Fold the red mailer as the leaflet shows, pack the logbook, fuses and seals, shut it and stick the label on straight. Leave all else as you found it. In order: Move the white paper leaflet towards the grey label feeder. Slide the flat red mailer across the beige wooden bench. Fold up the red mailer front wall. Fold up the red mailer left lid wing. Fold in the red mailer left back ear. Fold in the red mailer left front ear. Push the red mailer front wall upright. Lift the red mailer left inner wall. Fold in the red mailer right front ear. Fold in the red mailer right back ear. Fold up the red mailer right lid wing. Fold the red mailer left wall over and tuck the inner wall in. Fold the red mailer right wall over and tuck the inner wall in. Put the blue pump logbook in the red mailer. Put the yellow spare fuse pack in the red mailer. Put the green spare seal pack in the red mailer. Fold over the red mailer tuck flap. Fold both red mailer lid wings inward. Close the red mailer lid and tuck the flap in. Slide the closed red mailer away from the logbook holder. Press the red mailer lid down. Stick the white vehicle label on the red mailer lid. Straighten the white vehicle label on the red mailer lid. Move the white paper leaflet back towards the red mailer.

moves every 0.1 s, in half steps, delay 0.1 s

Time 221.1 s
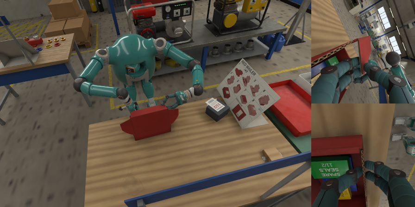C547 R450740444523597506475500597001t500492645i512510647m488511647e364677462 L498700428407517468472411535001t500509645i512489647m488492646e559698521

Rt500490500i500508500m500508500 L501472492573500523500t500508500i500492500m500491500
Rt500484500i500512500m500512500 L504470489568500529500t500517500i500488500m500486501
R500496500t500487501 L507472488564498534500t500518499i500491499
R500462500 L513474488556496538500t500512499
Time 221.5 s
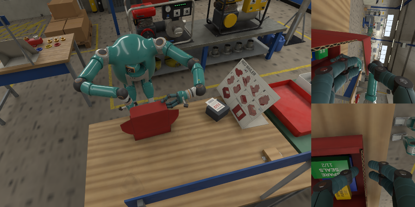C547 R450740444523597506475500597023t500480645i512520646m488520646e364677462 L498694427404514476490402484024t500521645i512479647m488482646e556690516

R495426496499500497500 L522478491546494536500t500502500m500496500
R479418477499504491500t500498500 L545488504526494522500t500497501m500498500
R461428456501506485500t500499500e457474514 L565496513504496501500
R445432435501508479500e446476520 L565494515479496475500
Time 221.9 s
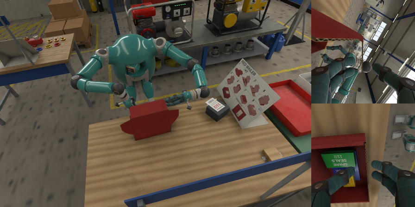C547 R447726441528596505477501597031t500475645i512523646m488524646e361672463 L506690426403501475510410458033t500526645i512476647m488476647e555691515

R438430426503510475500 L549492512459494455500
R434428424501512475500 L531486509450494445500
R436434425501512475500 L521494506451494443500
R442432421501512475500 L516492502451500443500
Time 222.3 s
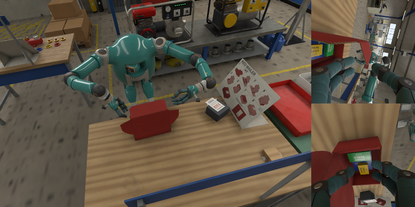C547 R433709422547588503487504599032t500475645i512524646m488524646e349668468 L516688428410527465475404491032t500525646i512476647m488476647e563682522

R450436416502510477500 L515494501452506444500
R474450414501506485500 L513496499460510447500
R502462413 L511498498467512451500e504464506
R515476431499502497500 L510500495469516452500
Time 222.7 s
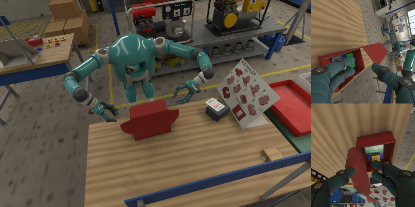C547 R426698406556583502492504600032t500475645i512524646m488524646e351668467 L518688428421546460443420518032t500525646i512476647m488476647e565677525

R509490463 L513502494466524447500
R502496490 L508502495468530441500
R500500500499500502500 L505504491471536440500
L507508488477540442500
